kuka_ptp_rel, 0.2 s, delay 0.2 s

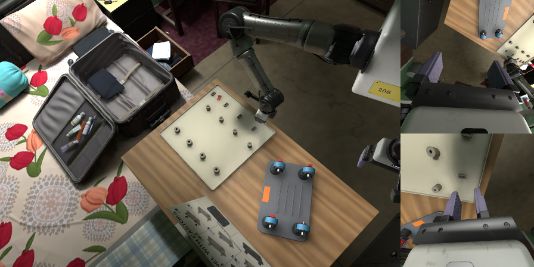R joints -54 86 -11 134 25 -63 -22, 152 -440 124, 1 -23 -97, -100 1 -1, 29. L joints 106 16 -83 114 109 -94 100, 368 -18 525, 0 0 -100, 0 -100 0, 94. Torso joints 522. Base. Camera 753 -222 1299, -31 -33 -89, -48 87 -15

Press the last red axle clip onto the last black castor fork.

R: PTP_REL {A1 10.20, A2 4.13, A3 -14.95, A4 -4.16, A5 -3.81, A6 15.47, A7 15.22}
L: PTP_REL {A1 0.05, A2 0.01, A3 0.04, A4 -0.07, A5 0.05, A6 -0.06, A7 -0.06}
